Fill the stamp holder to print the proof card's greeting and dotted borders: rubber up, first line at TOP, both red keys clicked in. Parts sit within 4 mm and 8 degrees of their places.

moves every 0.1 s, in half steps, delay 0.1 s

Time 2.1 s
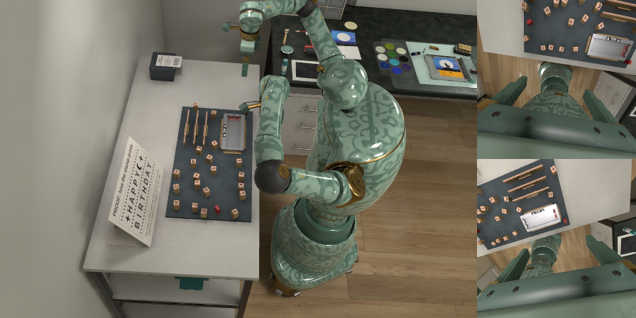C554 R526755548500600501511499599110e580715592 L541760465500600501510499599110e538713393

hold
R502498500 B500504500
B501514500
L501500496 B502527500
B502540500
B502550500
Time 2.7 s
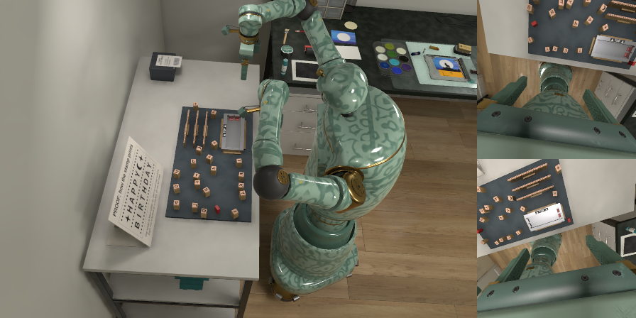C554 R525755540500600500511500599110e580715587 L540760458500600500510500599110e537713388

R501498496 B503556499
L502498500 B503558499
B503556500
B503551500
B502542500
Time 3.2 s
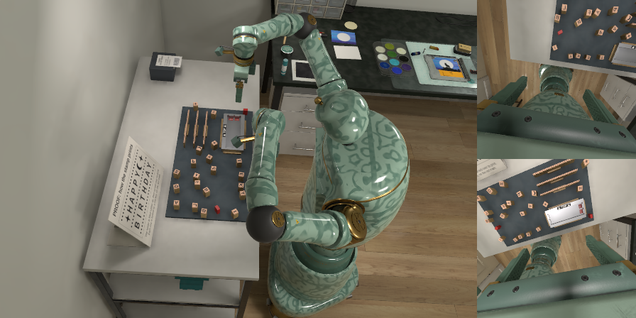C554 R520755511500600501511499599110e575715559 L535760429500600501510499599110e533713360

B502530500
B501517500
hold
hold
hold
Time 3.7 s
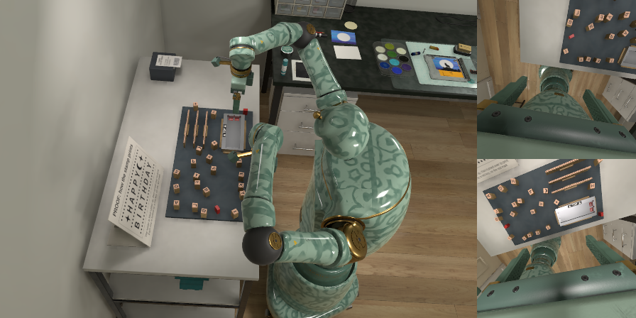C554 R518755501501600501511499599110e573715545 L534760419500600501510499599110e530713346

hold
hold
hold
L502500500
L500502490
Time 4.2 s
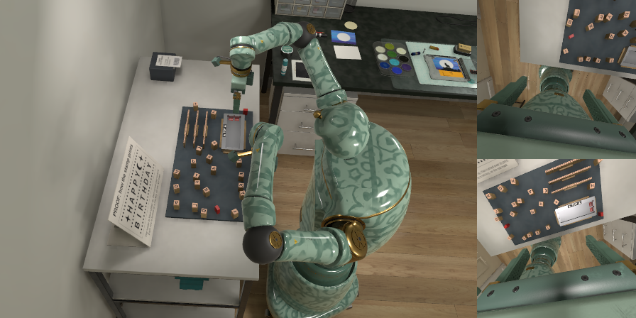C554 R518755501500600501511499599110e573715545 L534760419500600501510499599110e530713347

L498506474
L494514446
L490522418
L487528398
L488530390
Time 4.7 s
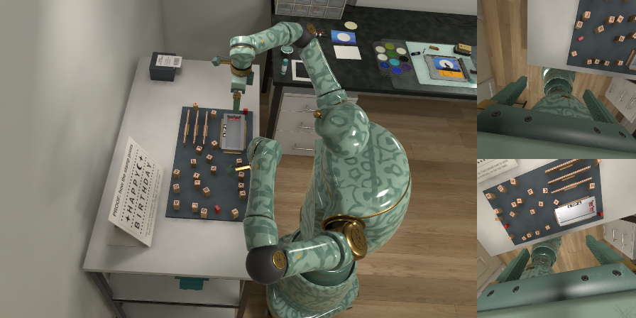C554 R518755501500600501511499599110e573715546 L532764406500600501510499599110e532717336

L488530390e543556400
L488530390e552560404
L488532390e562560410
L487532388
L486528392
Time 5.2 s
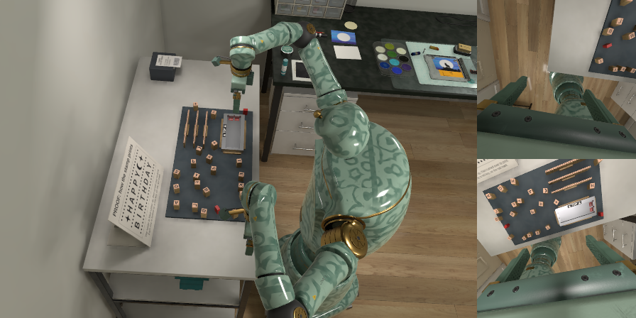C554 R518755501500600501511499599110e573715546 L529772377500600501510499599110e545732310

L489526404
L493520432
L496510462
L498502484
hold
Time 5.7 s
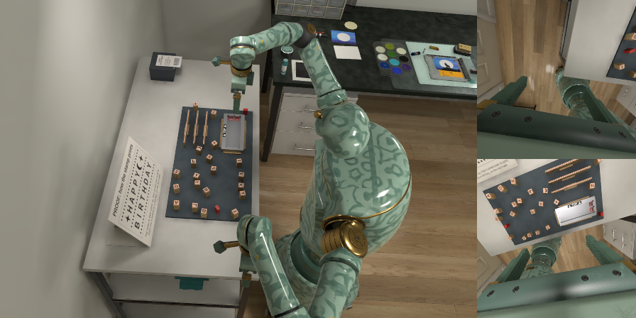C554 R518755501500600501511499599110e573715546 L526777358500600501510499599110e560742297

hold
L500500500
hold
R501504506500506500500
R500512518498520500500
R499526539496542501500e511538528
R499540560496564501500e516560542
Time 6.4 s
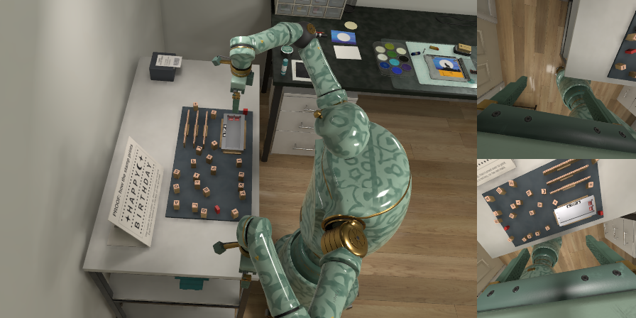C554 R518756503500600500517500599110e574716547 L526778358500600500510500599110e560743297

R503554577496582499500e527568547
R512562590496596499500e540576550
R522568596498604498500e549576546
R528570598499606496500e559576542
R533564593501600496500e558564532
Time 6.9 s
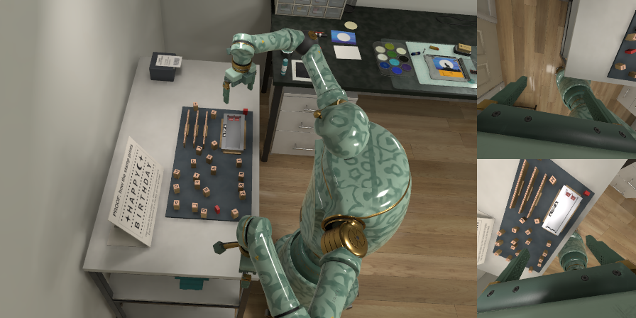C554 R520770523499600497580503559110e582734559 L526778358500600501510499599110e560743297

R537556582503590497500e557552524
R535542564505572497500e549540518
R526526541504548499500
R513514522502524500500
R504504507502508500500
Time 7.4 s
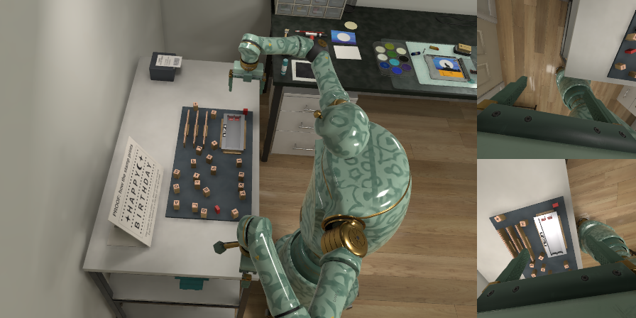C554 R529784542500600499600500492110e595747564 L526778358500600500510500599110e560743297

hold
hold
R502498498
R500504498e497508503 L500504500
R500520500e492530502 L498518500e494522499
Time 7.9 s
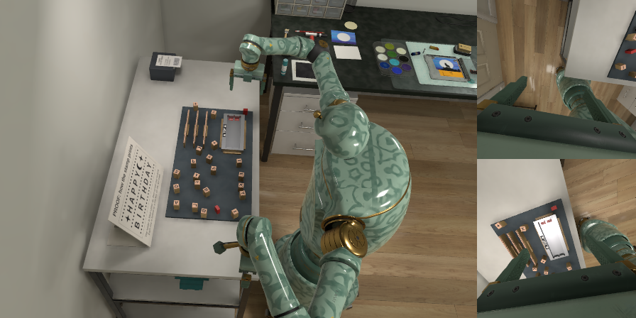C554 R529784543500600500599500488110e596747564 L526778358500600500510500599110e560743297

R498538500500500498500e488554503 L498536500e489544498
R498550500e489570505 L498550500e487558499
R500552498e491570504 L500552500e489560496
R502544500e493562504 L502544498e491550498
R504530499e497548503 L504530499e497532497
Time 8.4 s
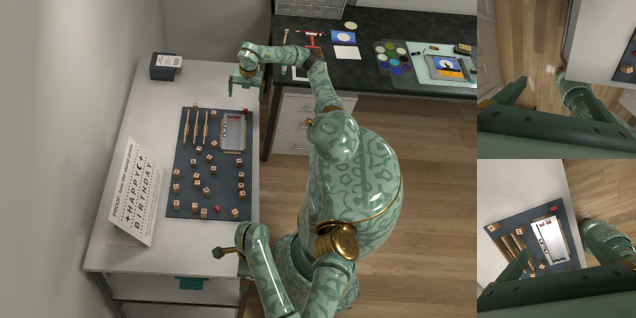C554 R529794543501600500599499488110e594761565 L526788358500600500510500599110e558754297

R504512499e498526500 L504514499
Re500508500
R504498499
hold
hold
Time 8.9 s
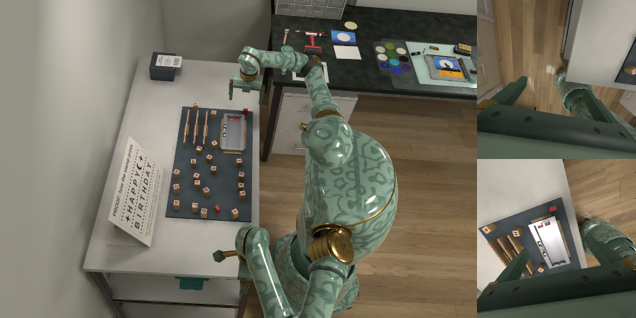C554 R529798542500600500599500488110e593767566 L526791358500600500510500599110e558758296

R489506496500498500460
R475512487500498502460
R443530474500496500460
R411544461500494500460
R389556451500492500469 L500500500
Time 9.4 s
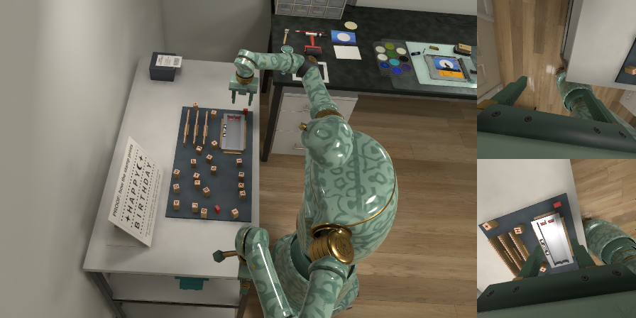C554 R523801540500600500599500490049e587768565 L526791358500600500510500599110e558758296

R382560449500492502500
R386562450498494502500
R397562453498494502500
R427550465
R456536479
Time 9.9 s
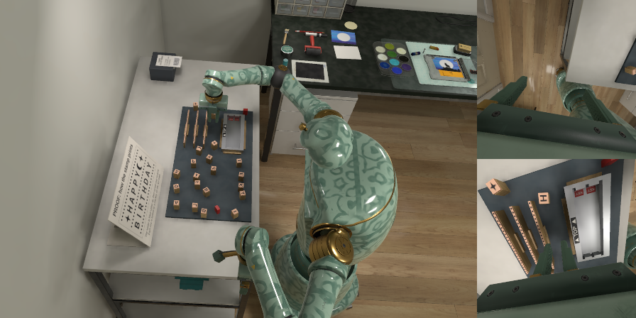C554 R495817528501600499600499496018e560775554 L526791358500600500510500599110e558758296

R482516494501498504500
hold
hold
hold
hold
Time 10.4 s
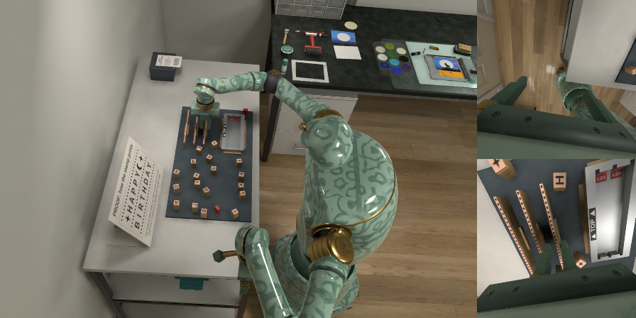C554 R489822525500600500600500498018e556777551 L526791358500600500510500599110e558758296

R500508500
R500518500
R500528500
R500532500
R500526500
R500514500
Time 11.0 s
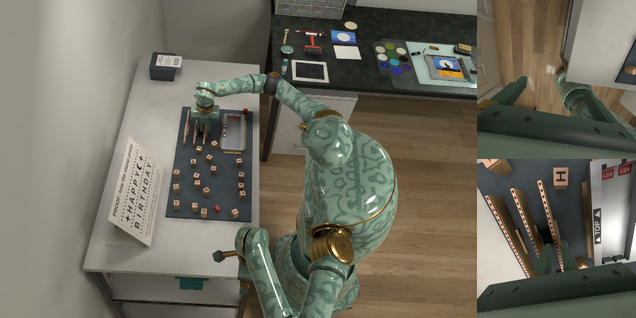C554 R489827525500600500600500498018e556780551 L526791358500600500510500599110e558758296

hold
hold
R502500500500500500482
hold
hold
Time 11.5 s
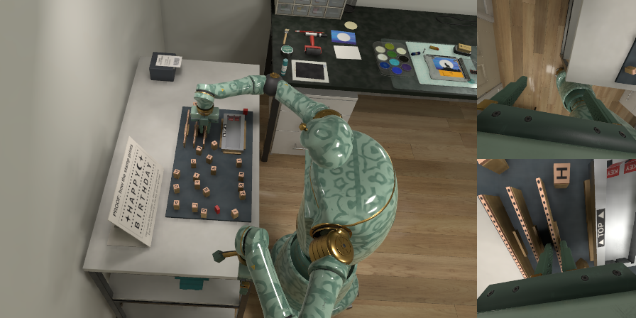C554 R489829525500600500600500498005e556781551 L526791358500600500510500599110e558758296

hold
hold
hold
R500476500
R500452500
R504432501e496474501
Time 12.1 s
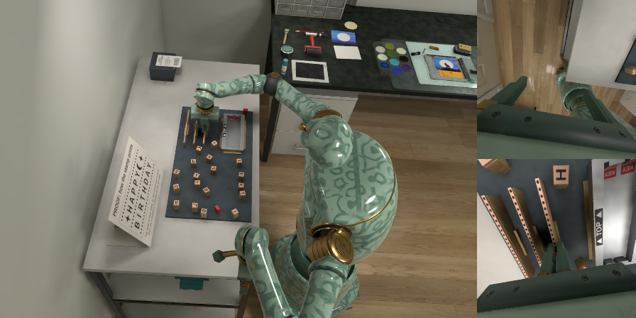C554 R489826525500600500600500498005e556780551 L526791358500600500510500599110e558758296

R514432499
R545454498
R580482498
R610498498
R624500497
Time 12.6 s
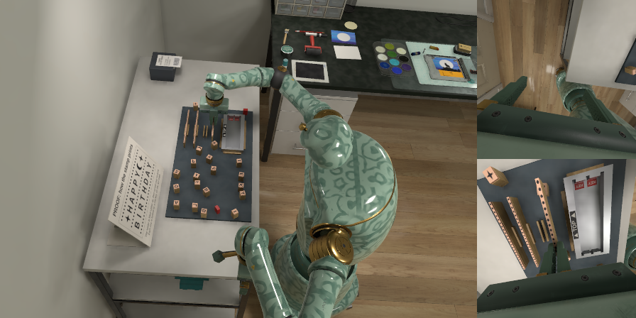C554 R500815525499600500600501498005e562775555 L526791358500600500510500599110e558758296

R622502495
R608504496
R569514499
R534524498
R510532500
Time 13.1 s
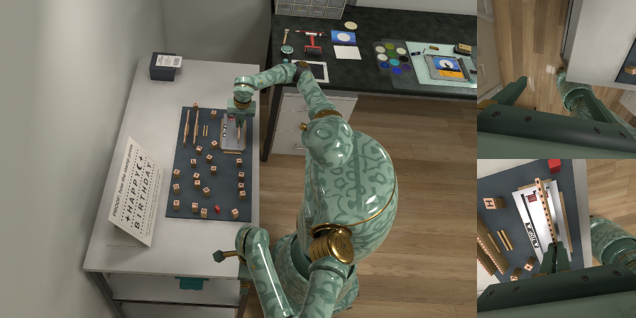C554 R525817524499600500600501498005e583774564 L526791358500600501510499599110e558758296

R504530499
R502518500
R502506500
hold
hold
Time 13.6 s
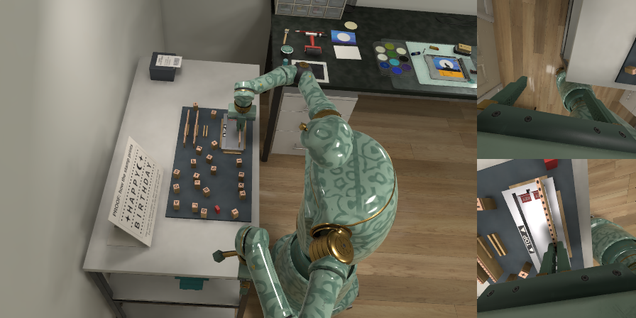C554 R526822524500600499600500498005e585775564 L526791358500600500510500599110e558758296

hold
hold
R500498500502500500500
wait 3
R502502498
R502508498
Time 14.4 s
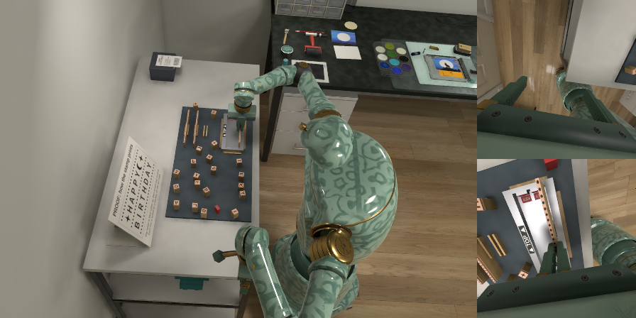C554 R525822524500600500600500498005e585775564 L526791358500600500510500599110e558758296

R502510498
R500508500
R500508500
R500512500
R500514500
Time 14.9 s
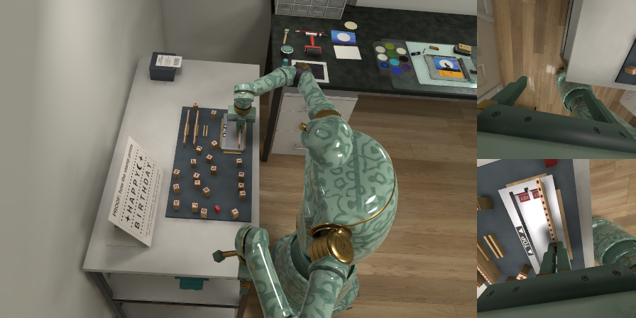C554 R526825523500600500600500498005e585776564 L526791358500600500510500599110e558758296

R500514500
R500510500
R500506500
hold
hold
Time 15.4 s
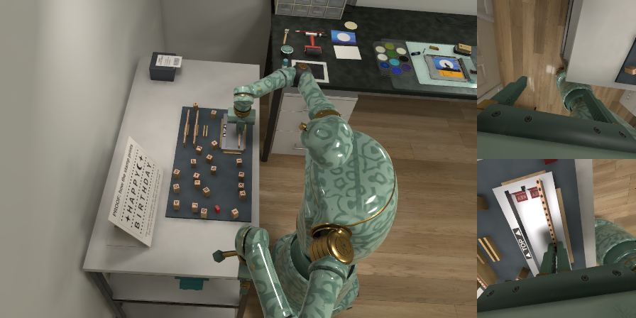C554 R526827523500600500600500498005e585777564 L526791358500600500510500599110e558758296

R500500500500500500510
hold
hold
hold
R502498500
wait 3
R502478500
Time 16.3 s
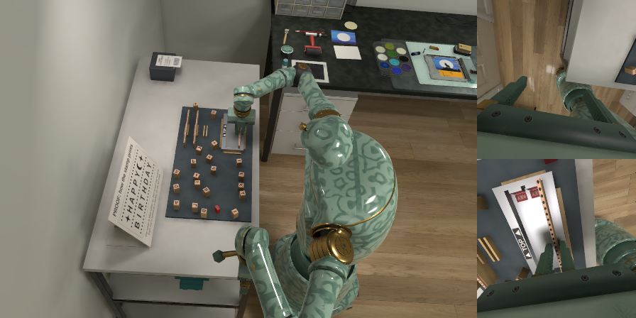C554 R526828523500600500600500498015e585777564 L526791358500600500510500599110e558758296

R500458500500500500503
R488452501
R467464501
R431480501
R396492503
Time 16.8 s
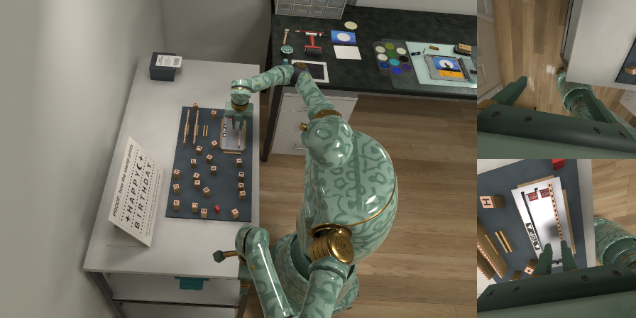C554 R521819524500600500600500498018e582775563 L526791358500600500510500599110e558758296

R374498504
R367500503500500502500
R369504503
R382510504
R415516503
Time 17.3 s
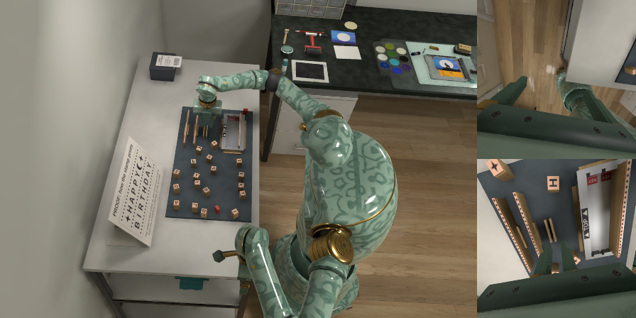C554 R488819525501600500600499498018e557776552 L526791358500600500510500599110e558758296

R451516503501502504500
R480508502
hold
R500500500
hold
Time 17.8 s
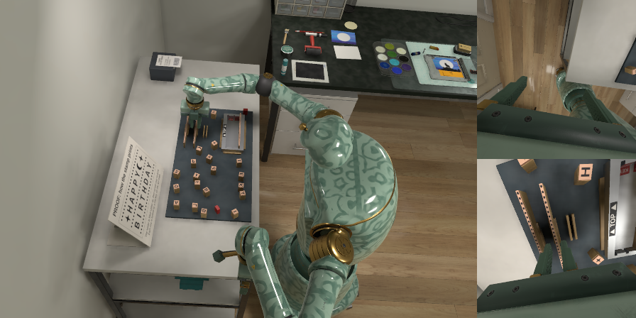C554 R479822525500600500600500497018e548776545 L526791358500600500510500599110e558758296

R500502500
R502508500500498500500
R502518502
R500528502
R500532502
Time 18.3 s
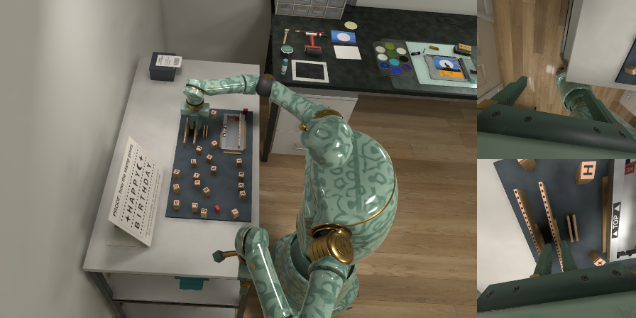C554 R479824525500600500600500498018e548777545 L526791358500600500510500599110e558758296

R500524500
R502514500
hold
hold
R500500500
R500500500500500500482
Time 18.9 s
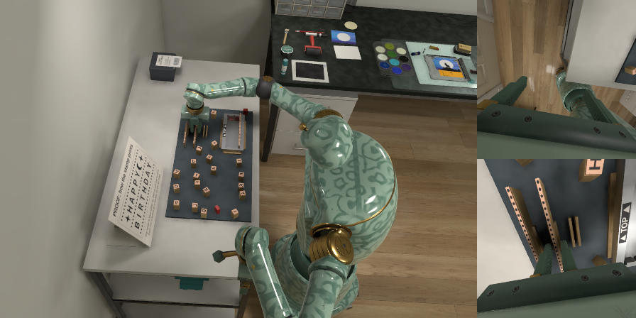C554 R479829525500600500600500498018e548780545 L526791358500600500510500599110e558758296

hold
hold
hold
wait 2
R502476500
R502452500e496480501
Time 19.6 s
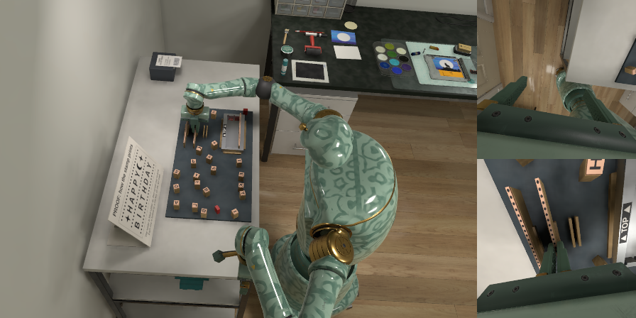C554 R479829525500600500600500498005e548780545 L526791358500600500510500599110e558758296

R506432501e494470501
R516432498
R547454498
R585484497
R620498497
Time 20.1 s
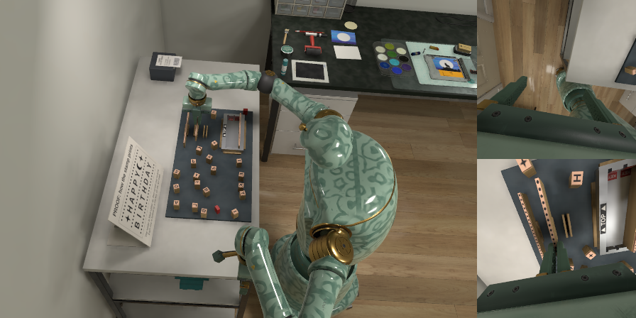C554 R483816525499600500600501498005e551774548 L526791358500600500510499599110e558758296

R636500496
R634500494
R616502494499500496500
R573514496
R536526498
